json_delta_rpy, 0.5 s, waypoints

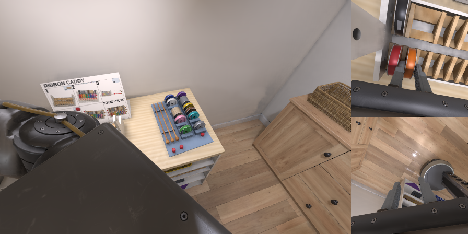R 446 -414 314, 0 0 -100, -98 -18 0, 40. L 17 672 84, 8 12 -99, 82 -57 0, 23. Base. Head 40 50. Camera 109 50 707, 49 41 -77, 64 -77 0

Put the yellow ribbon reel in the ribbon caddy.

{"right": {"position": {"x": 0.1, "y": -0.2, "z": -0.1}}, "left": {"position": {"x": 34.4, "y": -26.0, "z": 55.6}, "rotation": {"roll": 0.0, "pitch": 0.0, "yaw": -10.7}, "grip": 0.29}, "head": {"pan": -0.1, "tilt": 0.0}}
